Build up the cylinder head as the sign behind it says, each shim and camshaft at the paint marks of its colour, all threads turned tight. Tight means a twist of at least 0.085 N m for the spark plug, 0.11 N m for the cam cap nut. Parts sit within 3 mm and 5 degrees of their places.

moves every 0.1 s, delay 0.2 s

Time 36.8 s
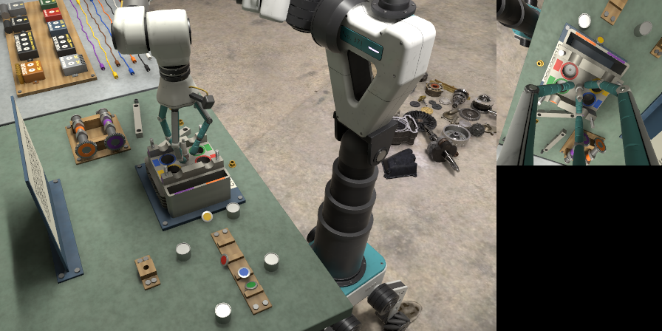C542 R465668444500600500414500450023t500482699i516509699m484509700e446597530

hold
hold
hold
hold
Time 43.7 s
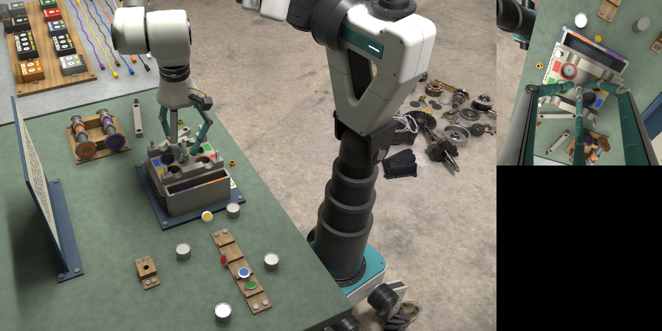C542 R465668444500600500411500455024t500482700i516509700m484510699e446596530

R501499499500490500500
R502498500
hold
hold
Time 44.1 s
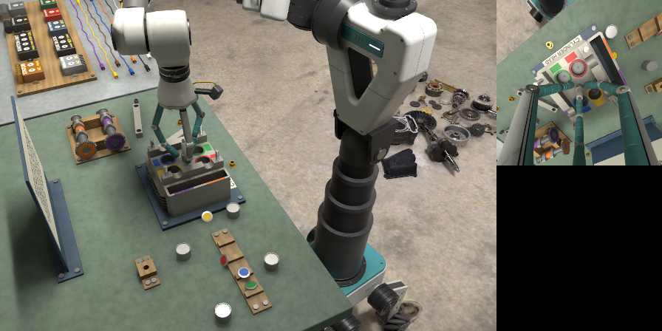C542 R465668444500600500439500421024t500482700i516509700m484510699e445598530

Rt500506500i495497500m504498500
hold
Rt500506500i495497500m504497500
Rt500502499i498499499m501499500
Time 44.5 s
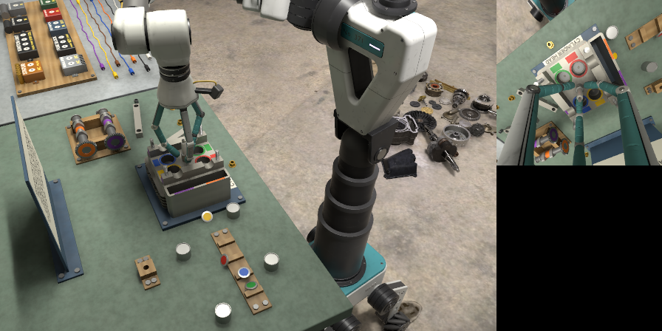C542 R465668444500600500439500420019t500485700i514508700m486509699e445598530

R501499499500513501500t500507497i490494496m508495497
R501499499500535501500t500511495i485491493m513492494
R501499499500555500500t500512496i484490493m515492494
R501499500500567500500t500513495i481491492m515491493e501497504
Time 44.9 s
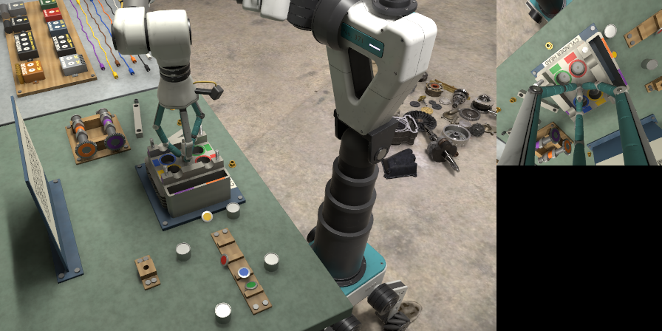C542 R465668444500600500433500426012t500488699i511506699m489507699e445598530

R501498500500571500500t500516494i478489491m518489492
R501498500500573500500i478489490
R501498500500573500500t500519493i474487488m521486490e501494503
R501498500500573500500t500522491i471485485m525484487
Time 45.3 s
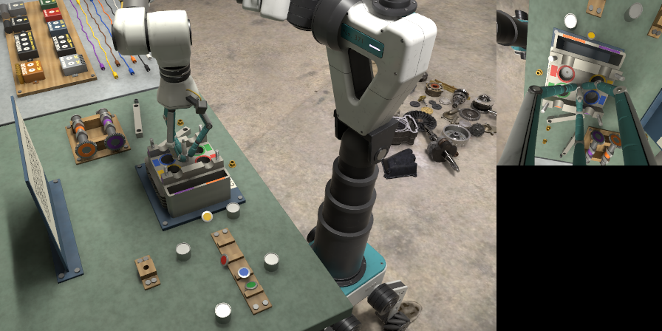C542 R465668444500600500400500492010t500489698i511505699m490506698e445597530

R501498500500573500500t500524490i468484484m528483486
R501498500500573500500m527483486
R501498500500573501500i468484484e501496503
R501498500500573501500
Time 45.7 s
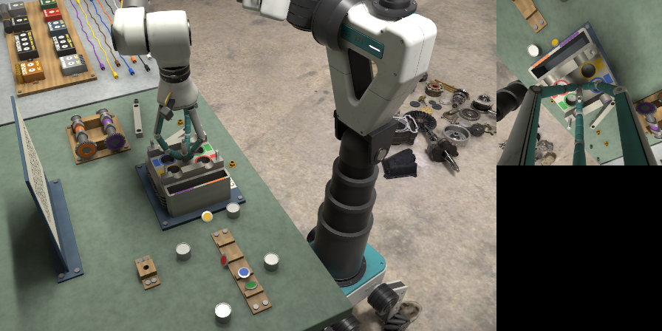C542 R465668444500600500428500570010t500489698i511505699m490506698e446595530

R502498500500573500500
R502498501500573500500e502494503
R501498501500573500500
R502498500500573500500
